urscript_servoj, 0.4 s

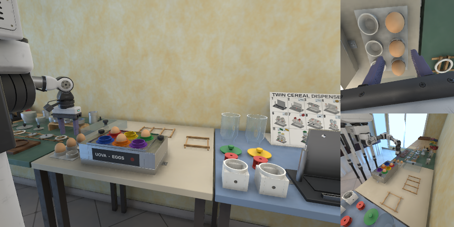R joints -88 95 95 120 89 83 140, 609 201 89, 0 1 -100, -14 99 1, 57. Torso joints 649. Base. Camera -29 -446 370, 94 23 -23, 24 -97 1
servoj([-1.5397, 1.6494, 1.6641, 2.1027, 1.5619, 1.4542, 2.4428])
rq_move(124)
set_torso([0.649])
set_base([0.000, 0.000, 0.0000])

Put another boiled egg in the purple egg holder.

servoj([-1.5327, 1.6179, 1.7141, 2.0906, 1.6049, 1.4239, 2.4536])
